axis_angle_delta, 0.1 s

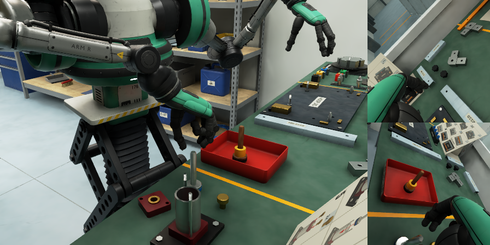R 333 -35 126, 0 0 -100, 35 94 0, 29, tips 15 25 124, 24 68 126, 6 69 125, -10 41 66, -21 39 59. L 315 447 258, 1 0 -100, -100 0 -1, 96, tips 15 12 123, 21 -106 124, 4 -106 125, -12 -107 122, -28 -104 102. Base. Camera 777 -443 435, -69 60 -40, 66 75 -2

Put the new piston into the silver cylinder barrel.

right position: 0.1 0.0 -1.2; gripper: 2.9; thumb: 0.0 0.0 0.0; index: 0.0 0.0 0.0; middle: 0.0 0.0 0.0; ring: 0.0 0.0 0.0; little: 0.0 0.0 0.0
left position: 0.0 0.0 0.0
base: 0.0 0.0 0.0
